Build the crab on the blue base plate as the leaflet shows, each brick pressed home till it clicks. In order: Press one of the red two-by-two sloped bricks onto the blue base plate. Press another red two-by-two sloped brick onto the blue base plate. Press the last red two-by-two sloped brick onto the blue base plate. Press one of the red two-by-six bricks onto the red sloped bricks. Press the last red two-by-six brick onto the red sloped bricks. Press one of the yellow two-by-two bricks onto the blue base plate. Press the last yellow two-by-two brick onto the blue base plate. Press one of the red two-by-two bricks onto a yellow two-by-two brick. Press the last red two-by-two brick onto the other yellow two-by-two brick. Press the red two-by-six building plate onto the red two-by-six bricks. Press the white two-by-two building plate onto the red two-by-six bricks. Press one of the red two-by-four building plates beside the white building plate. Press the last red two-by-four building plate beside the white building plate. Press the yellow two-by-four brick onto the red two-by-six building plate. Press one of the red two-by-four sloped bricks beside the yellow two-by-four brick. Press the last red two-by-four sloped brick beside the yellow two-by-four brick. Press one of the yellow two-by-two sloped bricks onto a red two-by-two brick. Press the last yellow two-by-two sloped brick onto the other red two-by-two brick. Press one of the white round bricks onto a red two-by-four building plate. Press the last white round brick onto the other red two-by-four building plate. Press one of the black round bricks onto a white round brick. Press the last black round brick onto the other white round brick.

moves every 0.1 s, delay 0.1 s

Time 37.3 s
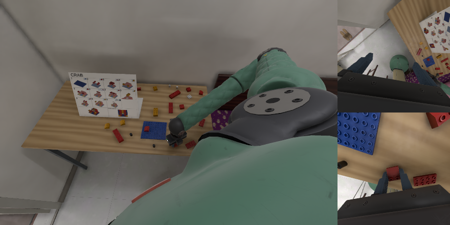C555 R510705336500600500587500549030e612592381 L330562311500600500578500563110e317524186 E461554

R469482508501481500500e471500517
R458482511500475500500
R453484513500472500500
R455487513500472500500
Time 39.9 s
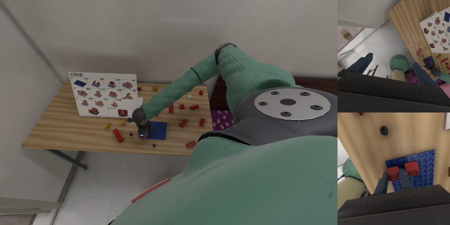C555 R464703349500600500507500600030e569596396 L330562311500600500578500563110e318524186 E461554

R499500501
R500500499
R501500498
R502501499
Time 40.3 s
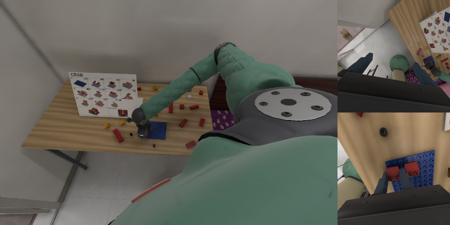C555 R464704349500600500507500600030e568595397 L330562311500600500578500563110e318524186 E461554

R502503499
R502506499
R502508499
hold
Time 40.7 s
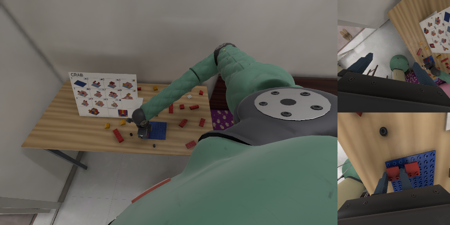C555 R464705349500600501507499600030e568596397 L330562311500600500578500563110e318524186 E461554

hold
R502503500
R502500500
R502499500
hold
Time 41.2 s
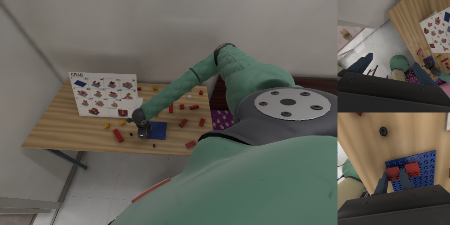C555 R464705350500600500507500600030e568596397 L330562311500600500578500563110e318524186 E461554

hold
R501499499500499500510
hold
R501499499500500500500
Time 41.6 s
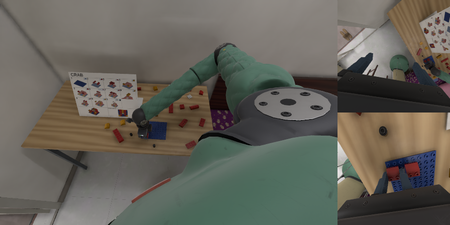C555 R464705349500600500507500600036e568596397 L330562311500600500578500563110e318524186 E461554

hold
R501497500
R501489500
R502479501
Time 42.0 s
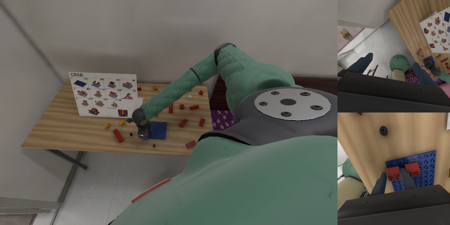C555 R464704349500600500507500600040e568596397 L330562311500600500578500563110e318524186 E461554

R505466504
R511460510500501500500e516476505
R524469521e529473502
R536485532500502500500e541477496
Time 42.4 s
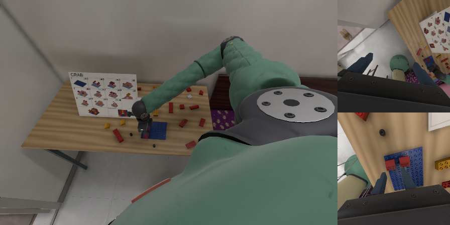C555 R467690352500600500507500600040e573589398 L331562311500600500578500563110e318524186 E461554

R543495538500503500500e546481491
R543498539500503500500e544481490
R542500538500503500500e540482489
R542501539500503500500
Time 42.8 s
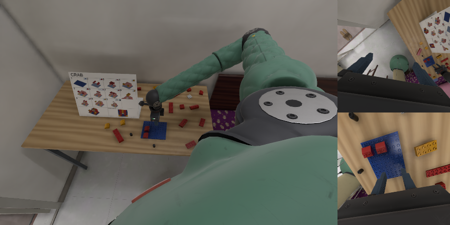C555 R484688368500600500511500599040e592579394 L330562311500600500578500563110e317524186 E461554

R541501539
R541502538500502500500
R542502539500503500500
R542503538500503500500e525486488
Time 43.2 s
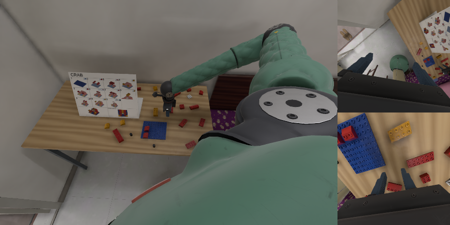C555 R501690385500600500515500599040e610572388 L330562311500600500578500563110e317524186 E461554

R541503538500503500500
R541503538501503499500
R542504539501503499500
R542503538500502500500
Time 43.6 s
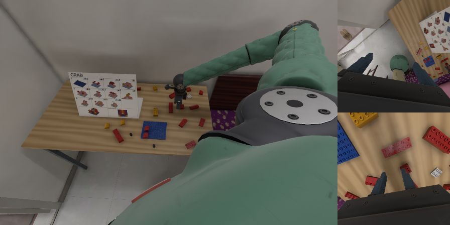C555 R518691401500600500519500598040e621567381 L330562311500600500578500563110e317524186 E461554

R542503538500503500500
R542504538
R540504537501502500500
R541504538501503500500e503496498
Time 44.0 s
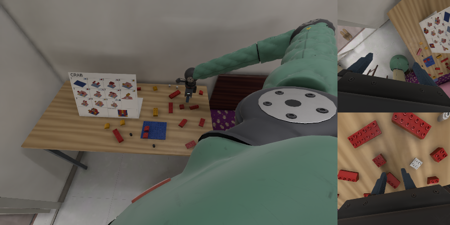C555 R536694418500600500522500598040e629564376 L330562311500600500578500563110e317524186 E461554

R540504537500503500500
R540503538500503500500
R539504535
R536503533501502500500
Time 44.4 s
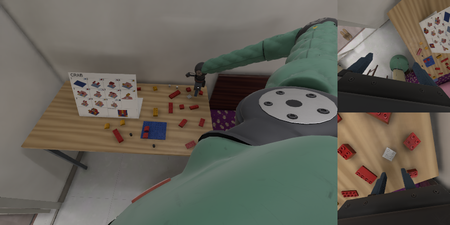C555 R553696434500600499526501597040e632562373 L330562311500600500578500563110e317524186 E461554

R527502524501502499500
R516501514
R507500507
hold
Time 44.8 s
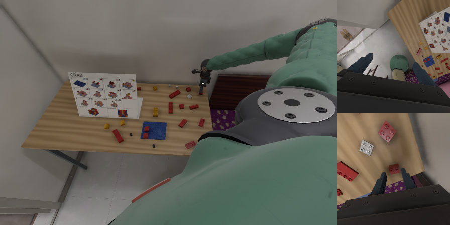C555 R563698443500600500528500596040e632562373 L330562311500600500578500563110e317524186 E461554

R500497499
hold
hold
hold
R499498498
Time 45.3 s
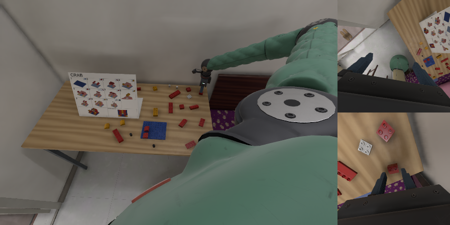C555 R563698444500600500528500596040e632562373 L330562311500600500578500563110e317524186 E461554

hold
hold
hold
R500507498
R500516498500501500500
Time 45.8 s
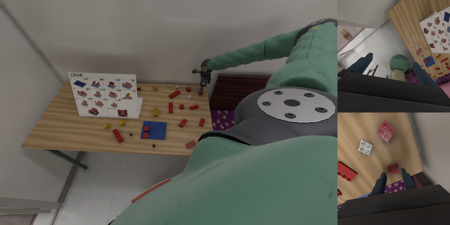C555 R563698443500600500528500596040e632562373 L330562311500600500578500563110e317524186 E461554

R500519498
R500515499
R500508499
hold
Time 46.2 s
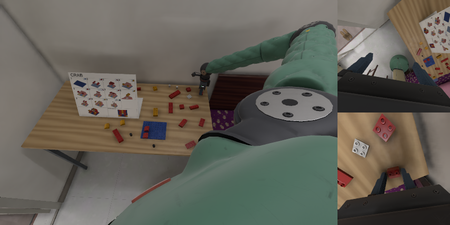C555 R563705443500600500529500596040e629566375 L330562311500600500578500563110e317524186 E461554

R501498498
hold
R500498498500500500460
hold
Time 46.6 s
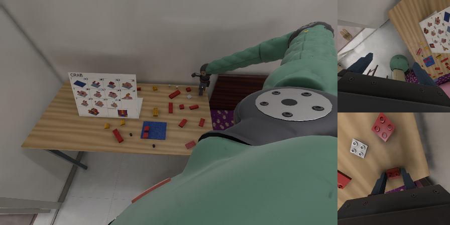C555 R563706443500600500529500596040e629566375 L330562311500600500578500563110e317524185 E461554

hold
hold
R499497498
R495492494
